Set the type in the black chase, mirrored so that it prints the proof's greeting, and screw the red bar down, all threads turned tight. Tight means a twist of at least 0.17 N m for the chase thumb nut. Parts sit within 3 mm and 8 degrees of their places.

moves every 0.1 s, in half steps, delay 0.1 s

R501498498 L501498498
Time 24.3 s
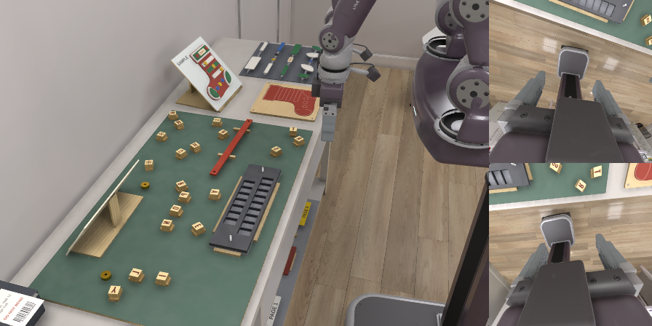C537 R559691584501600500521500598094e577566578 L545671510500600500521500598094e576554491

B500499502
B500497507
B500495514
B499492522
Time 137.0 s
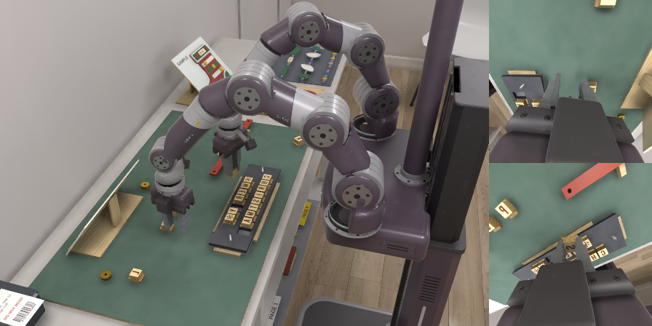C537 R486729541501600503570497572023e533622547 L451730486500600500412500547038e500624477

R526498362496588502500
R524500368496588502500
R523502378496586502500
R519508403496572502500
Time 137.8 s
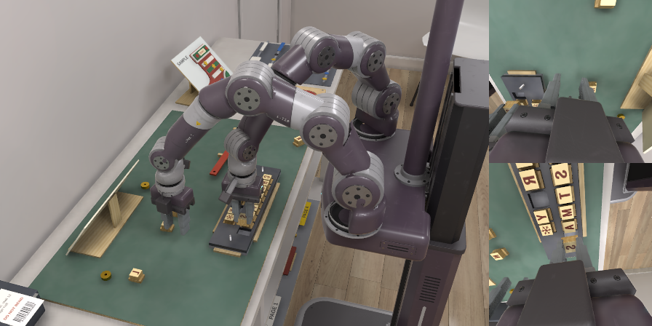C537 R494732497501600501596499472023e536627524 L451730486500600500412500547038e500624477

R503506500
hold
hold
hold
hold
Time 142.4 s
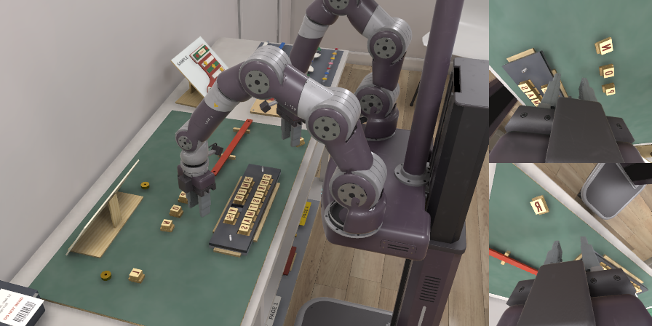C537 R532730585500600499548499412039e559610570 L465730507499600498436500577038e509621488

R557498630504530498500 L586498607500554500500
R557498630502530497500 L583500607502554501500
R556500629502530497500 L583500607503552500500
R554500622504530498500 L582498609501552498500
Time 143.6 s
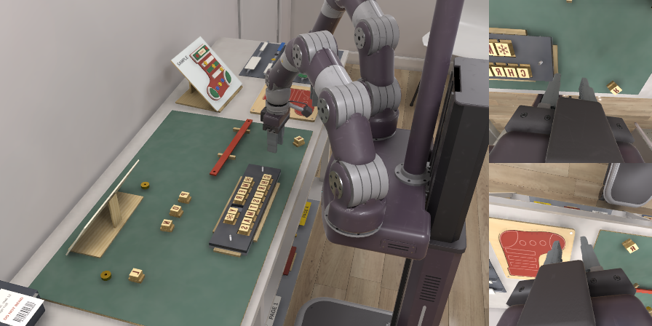C537 R555730641500600500502500400039e569618599 L518729577496600501547501588038e538629525

L576504597503552500500
L561510577503544500500
L543516552503532500500
L523518529503520500500
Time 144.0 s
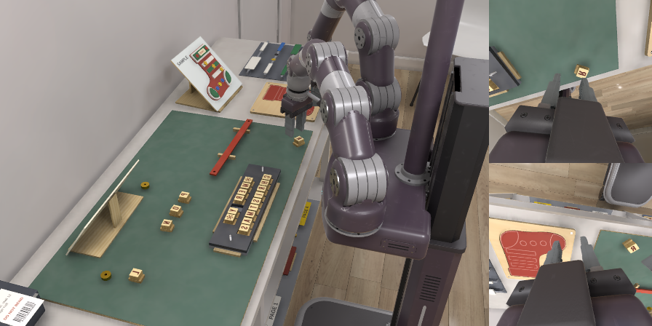C537 R556730641501600500502500400039e569618599 L533731598496600503576501565038e546641535

L508518512503510500500
L502512504
L501506498
hold
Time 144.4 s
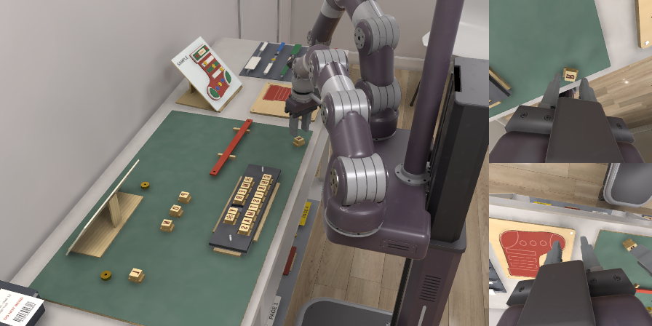C537 R555730641501600500502500400039e569618599 L536735602496600504581500558038e547646538

hold
hold
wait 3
R499498494 L498498496
hold
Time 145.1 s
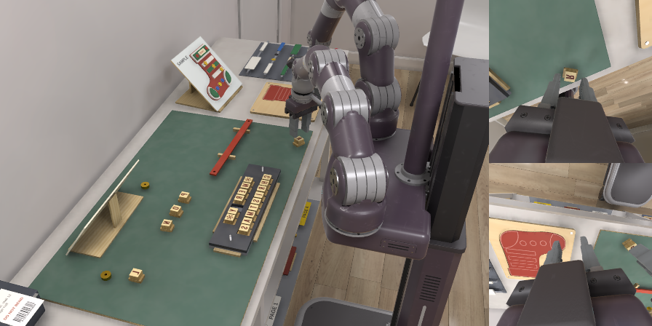C537 R555730641501600500502500400039e569618599 L536735602496600505581500558038e547646538

hold
hold
L501504496
L501512496
L502524497
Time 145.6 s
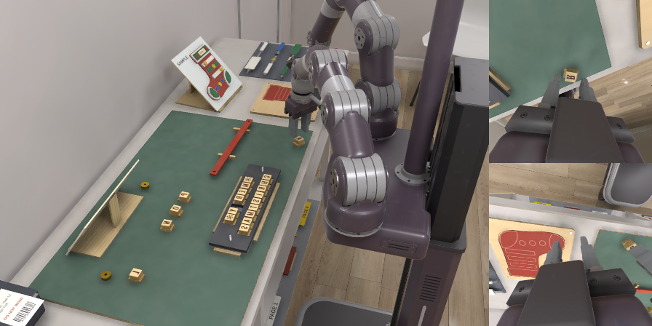C537 R555730641501600500502500400039e569618599 L536735602496600505581500558038e547646538

L501532498
L500528497
L500516497
L502506497
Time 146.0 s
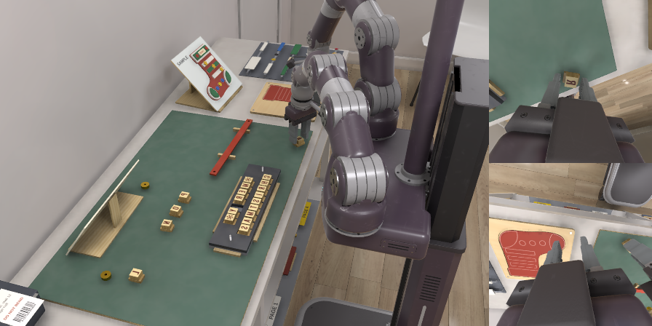C537 R555730641501600500502500400039e569618599 L536741602496600505581500558038e547650539

hold
hold
hold
L500498497500498500482
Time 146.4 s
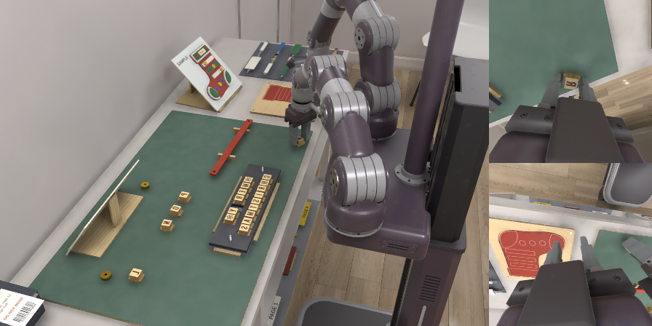C537 R555730641501600500502500400039e569618599 L536742601496600505581500558038e547650539

hold
hold
hold
R498498496500498500500 L501494498500500500497
R494498495500496500500 L501488498
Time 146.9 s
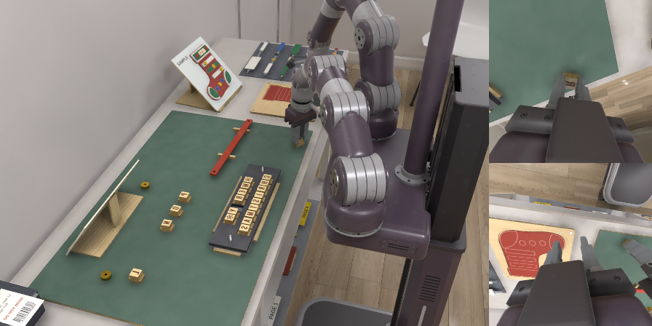C537 R555730641501600500502500400039e569618599 L536742601496600505581500559022e547650539

R475496490500492500500 L501474496
R448496482500482500500 L499454494500498500500
R423498469502474501500 L495444481500486500500
R400498459502470501500 L490450458500468500500
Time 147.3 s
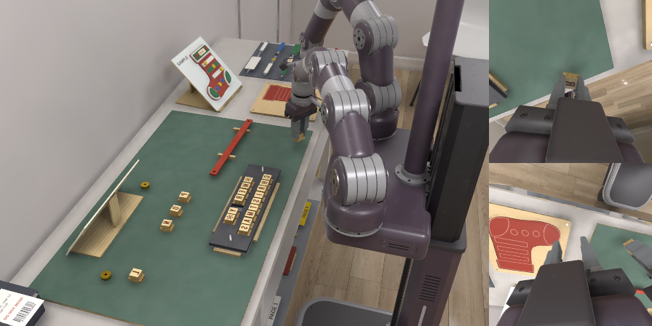C537 R547730638501600500512500401039e566618598 L536735601496600505580500560022e547646538

R390498448499468502500 L479464430500448500500
R388498441499466502500 L469480401498430499500
R390498435499466502500 L460492381498420499500
R395498429499466502500 L449498372498416499500
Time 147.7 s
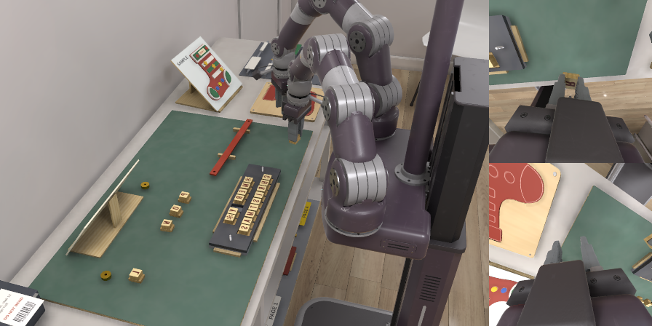C537 R524730628501600500536500407039e554619593 L530729584495600503548499588022e545632529

R399498425500466503500 L444498371497416500500
R406498420500466503500 L440498373497416500500
R412498415499466502500 L434500378498416499500
R414498409498466503500 L427500380498414499500
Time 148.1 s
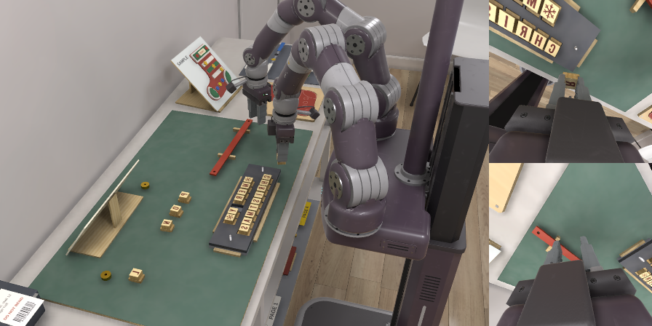C537 R503730612501600501558500419039e543621585 L518729557495600501488499599022e539621515

R418498404498466503500 L420500385497414500500
R427498399499466502500 L416498387497416500500
R432498392499466502500 L414500396497416500500
R435498386499466502500 L417502405497418500500
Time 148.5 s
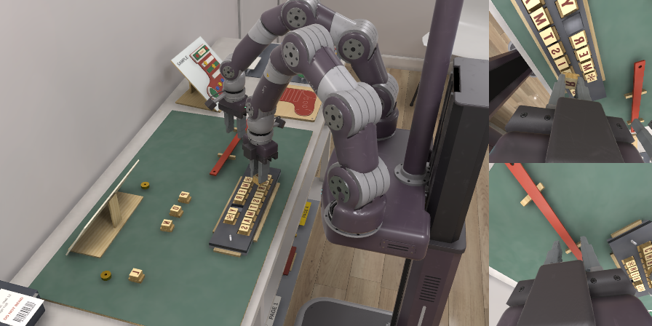C537 R486730591501600501577500436039e533624575 L501729533497600498432499573022e530616503

R442500387499466502500 L429506425497430500500
R452504393499466502500 L452512449499448502500
R464512410499472502500 L471516469499466502500
R477520436497480500500 L487516487499484502500
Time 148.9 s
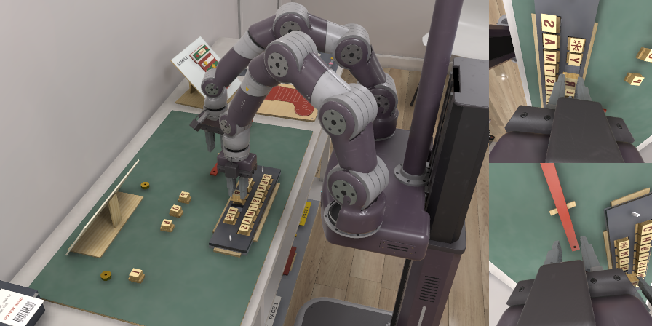C537 R474730569501600501590500457039e527627563 L488731519499600497406500534022e521617496

R489524463497486500500 L497512498
R497522485
R501514496
R501506498
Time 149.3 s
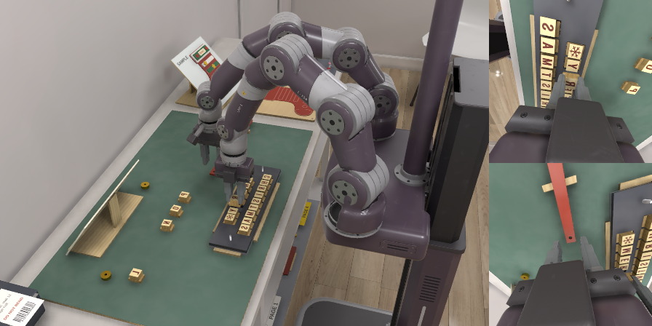C537 R471735562501600500593499464039e523631559 L487734518499600496405500531022e519619496

hold
hold
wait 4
R503498502 L502500501
hold
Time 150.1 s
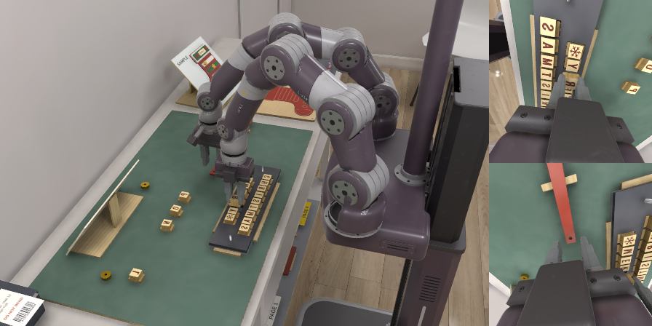C537 R471736562501600500593499464039e522632559 L487734518499600496405500531022e519619496

L503498500
hold
L503498500
R501500498
R501504498 L503504500
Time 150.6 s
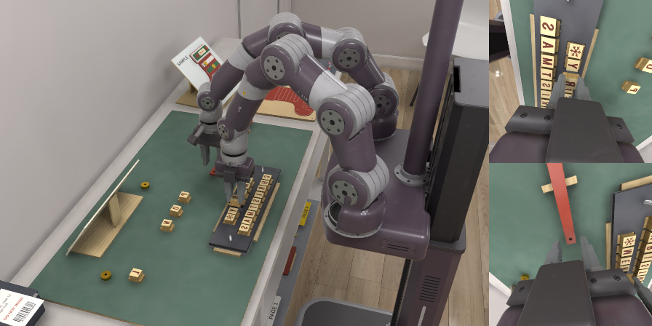C537 R471736562501600500593499464039e522632559 L487734518499600496405500531022e519619496

R501512498 L504510501
R501524498 L504522501
R501532498 L502528501
R500526500 L500524500
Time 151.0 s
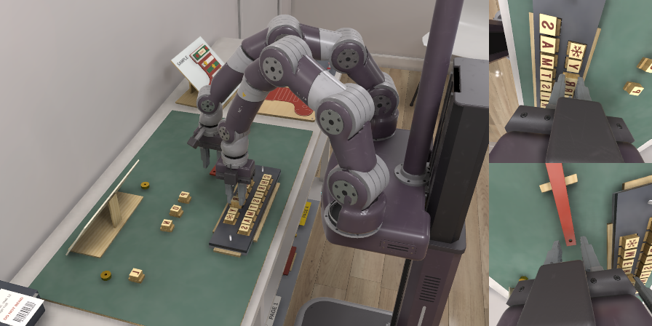C537 R471739562501600500593499464039e521634559 L487736519499600496405500531022e518621497

R501518498 L501514498
L503504500
hold
hold
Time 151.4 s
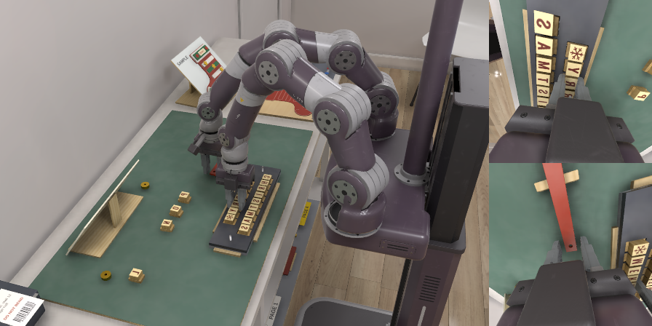C537 R471744562501600500593499464039e520636559 L487740519499600496405500531022e516623499

L501502498
R502498501500498500477 L501502498500500500516
hold
hold
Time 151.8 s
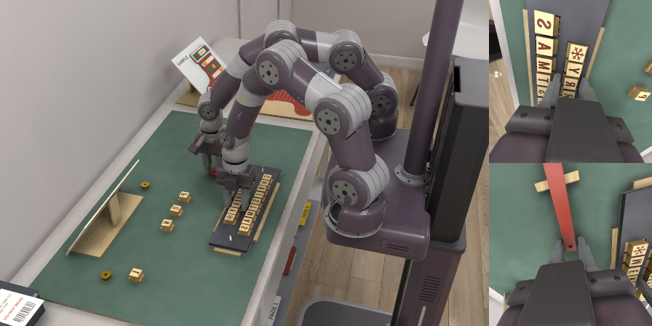C537 R471743562501600500594499465021e520636559 L487740519499600496405500531038e516623499

hold
L503496500
R501498498502500501493 L503490500
R501498498502502501504 L501484498
R503498500500500500500 L498472496500502500500
